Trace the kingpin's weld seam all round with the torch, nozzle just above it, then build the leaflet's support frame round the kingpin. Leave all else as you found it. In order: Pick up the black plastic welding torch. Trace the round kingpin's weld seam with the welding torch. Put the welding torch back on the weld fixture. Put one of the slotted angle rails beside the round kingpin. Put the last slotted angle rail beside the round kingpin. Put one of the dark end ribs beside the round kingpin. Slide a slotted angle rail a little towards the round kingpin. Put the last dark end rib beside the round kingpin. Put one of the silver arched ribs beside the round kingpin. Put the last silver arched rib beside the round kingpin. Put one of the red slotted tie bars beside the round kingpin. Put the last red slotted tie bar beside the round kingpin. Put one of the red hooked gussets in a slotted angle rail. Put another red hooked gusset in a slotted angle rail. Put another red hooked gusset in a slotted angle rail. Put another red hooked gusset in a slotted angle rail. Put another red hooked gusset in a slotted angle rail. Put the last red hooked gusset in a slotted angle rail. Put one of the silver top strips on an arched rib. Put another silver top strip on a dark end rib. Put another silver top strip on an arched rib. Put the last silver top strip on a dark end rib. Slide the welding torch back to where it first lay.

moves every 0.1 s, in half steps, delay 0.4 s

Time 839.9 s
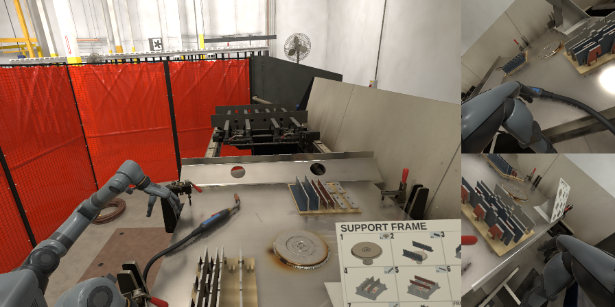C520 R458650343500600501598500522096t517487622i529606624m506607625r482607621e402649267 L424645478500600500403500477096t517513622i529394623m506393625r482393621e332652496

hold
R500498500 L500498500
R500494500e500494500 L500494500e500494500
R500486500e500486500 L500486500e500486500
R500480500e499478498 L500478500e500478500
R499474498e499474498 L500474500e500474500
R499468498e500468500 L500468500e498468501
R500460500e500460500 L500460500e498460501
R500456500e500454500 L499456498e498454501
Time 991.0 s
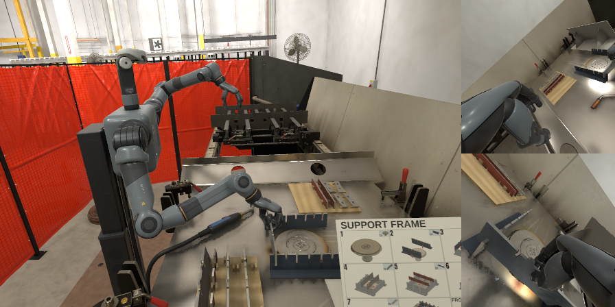C520 R533654453504599484600496500000t517537623i524553624m506553624r486543557e425628433 L501559594500600500402500522045t517484623i526422625m506423625r485422621e400537639

hold
Rt504527488
hold
hold
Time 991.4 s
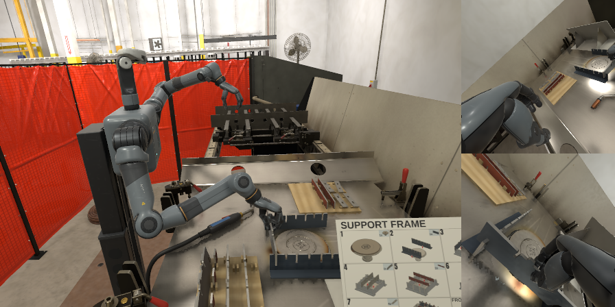C520 R533654453504599484600496500000t517537623i524553624m506553624r486543557e425628433 L501559594500600500402500522045t517484623i526422625m506423625r485422621e400537639

hold
hold
hold
hold
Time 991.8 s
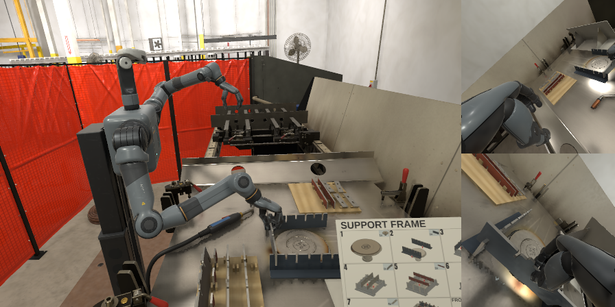C520 R533654453504599484600496500000t517537623i524553624m506553624r486543557e425628433 L501559594500600500402500522045t517484623i526422625m506423625r485422621e400537639

hold
hold
hold
hold
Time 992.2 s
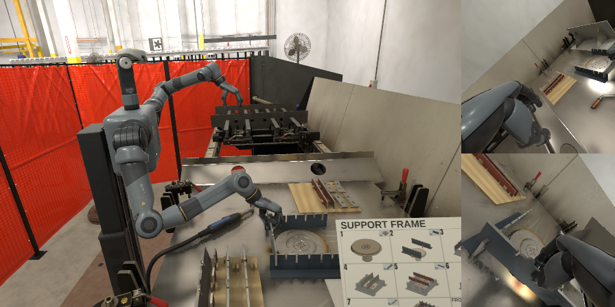C520 R533654453504599484600496500000t516537623i524553624m506553624r486543557e425628433 L501559594500600500402500522045t517484623i526422625m506423625r485422621e400537639

hold
R497506500
R497500500
R497496503500500500500
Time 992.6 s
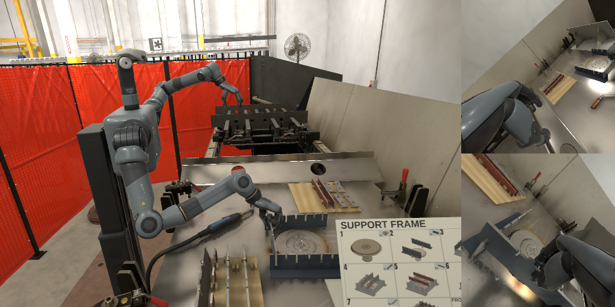C520 R533654453504599484600496500000t516537623i524553624m506553624r486543557e425628433 L501559594500600500402500522045t517484623i526422625m506423625r485422621e400537639

R497492503
hold
hold
hold
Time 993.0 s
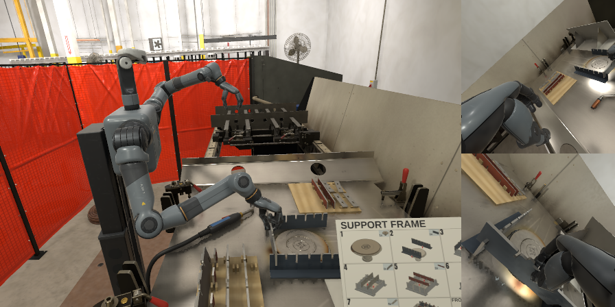C520 R533654453504599484600496500000t517537623i524554624m506553624r486543557e425628433 L501559594500600500402500522045t517484623i526422625m506423625r485422621e400537639

hold
R498492501
R498490501
R499490498
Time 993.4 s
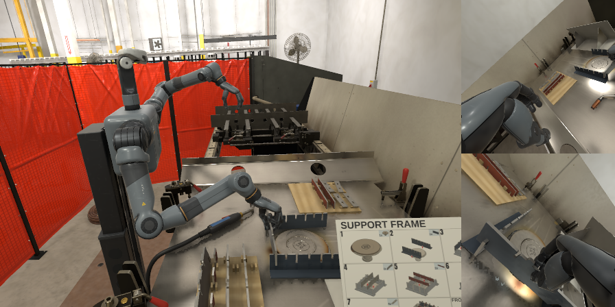C520 R532654453504599484600496500000t517537623i524554624m506553624r486543557e425629433 L501559594500600500402500522045t517484623i526422625m506423625r485422621e400537639

hold
R497494497
R497496497
R497498497
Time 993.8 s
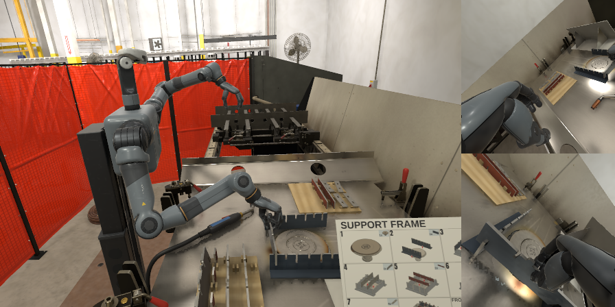C520 R532653453504599484600496500000t517537623i524554624m506553624r486543557e425629433 L501559594500600500402500522045t517484623i526422625m506423625r485422621e400537639

R499500498
R499500498
R497500500
R497504500
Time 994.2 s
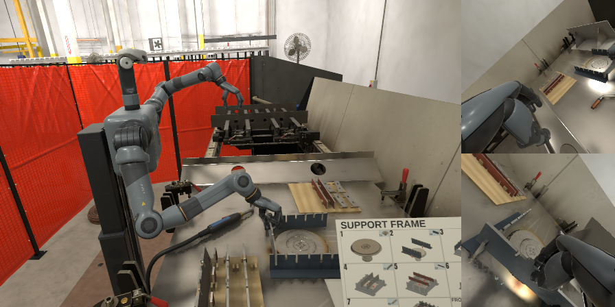C520 R532653453504599484600496500000t517537623i524554624m506553624r486543557e425628433 L501559594500600500402500522045t517484623i526422625m506423625r485422621e400537639

hold
hold
hold
R500498500
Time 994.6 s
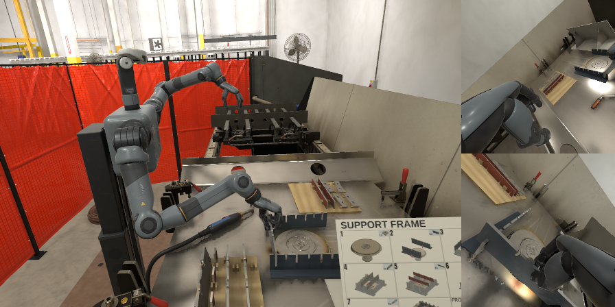C520 R532654452504599484600496500000t517537623i524554624m506553624r486543557e425628433 L501559594500600500402500522045t517484623i526422625m506423625r485422621e400537639

R498492501500500500500
R498490501
hold
hold
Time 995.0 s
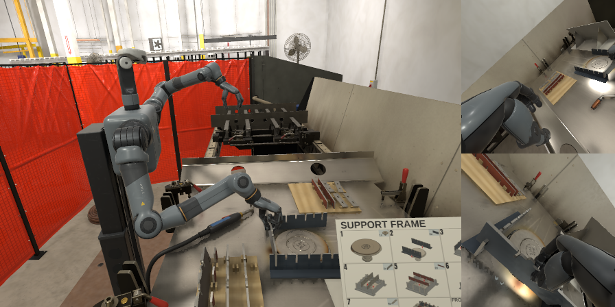C520 R532654452504599484600496500000t516537623i524554624m506553624r486543557e425628433 L501559594500600500402500522045t517484623i526422625m506423625r485422621e399537639

hold
hold
hold
R500492500
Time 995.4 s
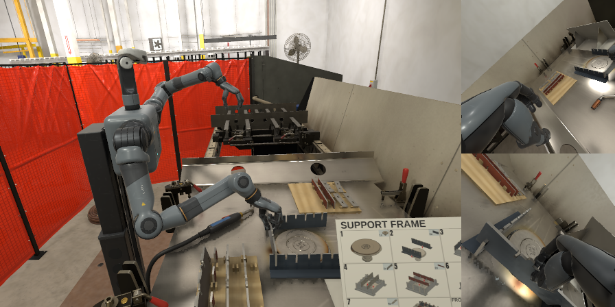C520 R532654452504599485600496500000t517537623i524554624m506553624r486543557e425629433 L501559594500600500402500522045t517484623i526422625m506423625r485422621e400537639

hold
hold
hold
hold
